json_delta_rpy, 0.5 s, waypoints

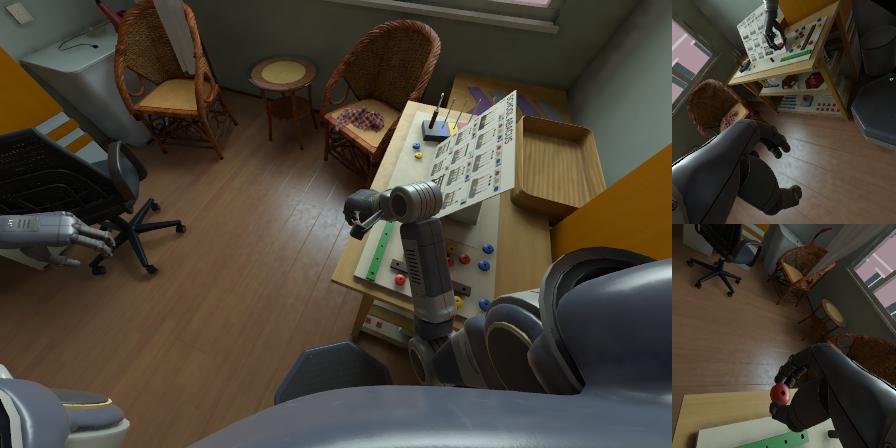R 427 -138 146, 1 0 -100, 91 42 1, 23, tips 15 27 124, 24 64 126, 6 65 125, -11 43 56, -22 42 51. L 421 454 212, 0 0 -100, -26 97 0, 46, tips 15 -16 124, 24 -77 125, 6 -77 125, -10 -40 66, -22 -39 60. Base. Head -11 57. Camera 99 -14 690, 53 -11 -84, -20 -98 0

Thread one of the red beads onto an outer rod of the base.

{"right": {"position": {"x": 0.2, "y": 1.5, "z": 0.0}, "rotation": {"roll": -0.1, "pitch": 0.1, "yaw": 0.0}, "grip": 0.08, "thumb": {"thumb_x": 1.3, "thumb_y": 11.6, "thumb_z": -3.3}, "index": {"index_x": -0.5, "index_y": -4.3, "index_z": -1.2}, "middle": {"middle_x": -0.4, "middle_y": -6.8, "middle_z": -2.8}, "ring": {"ring_x": -0.2, "ring_y": 0.3, "ring_z": -0.5}, "little": {"little_x": 0.7, "little_y": -0.8, "little_z": -0.1}}, "left": {"position": {"x": 1.5, "y": 1.2, "z": -1.5}, "rotation": {"roll": -0.1, "pitch": 0.1, "yaw": 0.1}, "thumb": {"thumb_x": 0.1, "thumb_y": -0.5, "thumb_z": 0.4}, "index": {"index_x": -0.1, "index_y": 0.2, "index_z": 0.1}, "middle": {"middle_x": 0.0, "middle_y": -0.2, "middle_z": 0.0}, "ring": {"ring_x": -0.1, "ring_y": 0.6, "ring_z": 0.0}, "little": {"little_x": 0.2, "little_y": 0.3, "little_z": 0.6}}, "base": {"forward": 20.5, "left": 33.3, "turn_left": -4.3}, "head": {"pan": -0.2, "tilt": 0.0}}
